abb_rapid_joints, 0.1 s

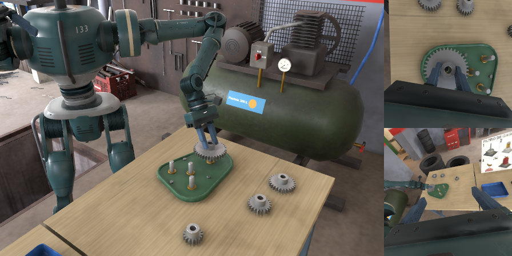R joints 77 42 -24 133 -89 87 37, 357 -83 469, 47 72 -51, 79 -60 -11, 110. L joints 18 95 -47 127 -137 53 80, 377 431 87, 45 19 -87, 42 -91 2, 33. Torso joints 430. Base. Camera 1238 142 671, -84 22 -50, 25 97 0
T_ROB_R: MoveAbsJ [76.6,42.0,-23.7,132.7,-88.6,86.9,36.7], vmax, fine, tool0;
T_ROB_R: g_MoveTo 110.0;
T_ROB_L: MoveAbsJ [18.2,95.4,-47.0,127.5,-136.5,53.4,79.8], vmax, fine, tool0;
T_ROB_L: g_MoveTo 33.3;
Set_torso [429.8];
Set_base [0.0,0.0,0.0];

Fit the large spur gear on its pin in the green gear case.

T_ROB_R: MoveAbsJ [76.4,42.2,-23.5,132.8,-88.5,86.9,36.7], vmax, fine, tool0;
T_ROB_L: MoveAbsJ [18.0,94.9,-47.2,127.6,-137.7,53.7,80.5], vmax, fine, tool0;
T_ROB_L: g_MoveTo 0.1;
Set_base [-0.2,-0.1,0.0];
